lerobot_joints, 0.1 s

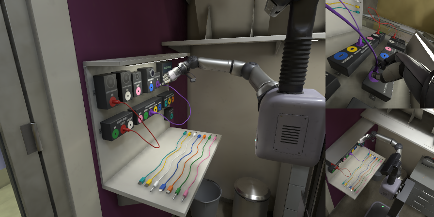R joints 136 66 53 84 -34 -45 -113, 599 -266 349, 83 3 -55, -2 100 2, 5, tips 13 28 105, 13 53 105, 6 38 52, -8 36 47. Torso joints 802. Base. Camera 143 675 534, 42 -86 -30, -90 -43 -4
{"j1.pos": 135.8, "j2.pos": 66.5, "j3.pos": 53.5, "j4.pos": 84.5, "j5.pos": -33.7, "j6.pos": -44.8, "j7.pos": -112.7, "grip.pos": 6, "thumb_x.pos": 12.6, "thumb_y.pos": 27.8, "thumb_z.pos": 104.6, "index_x.pos": 12.8, "index_y.pos": 52.9, "index_z.pos": 105.2, "middle_x.pos": 5.8, "middle_y.pos": 37.9, "middle_z.pos": 52.4, "ring_x.pos": -8.1, "ring_y.pos": 35.8, "ring_z.pos": 46.9, "t1.pos": 801.7, "forward.pos": 0.0, "left.pos": 0.0, "turn_left.pos": 0.0}

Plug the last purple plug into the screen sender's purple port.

{"j1.pos": 135.2, "j2.pos": 65.7, "j3.pos": 53.7, "j4.pos": 83.6, "j5.pos": -33.2, "j6.pos": -44.6, "j7.pos": -113.1, "grip.pos": 0, "thumb_x.pos": 14.5, "thumb_y.pos": 43.5, "thumb_z.pos": 99.4, "index_x.pos": 15.4, "index_y.pos": 37.3, "index_z.pos": 99.4, "middle_x.pos": 5.8, "middle_y.pos": 37.9, "middle_z.pos": 52.4, "ring_x.pos": -8.1, "ring_y.pos": 35.0, "ring_z.pos": 47.4, "t1.pos": 801.7, "forward.pos": 0.0, "left.pos": 0.0, "turn_left.pos": 0.0}
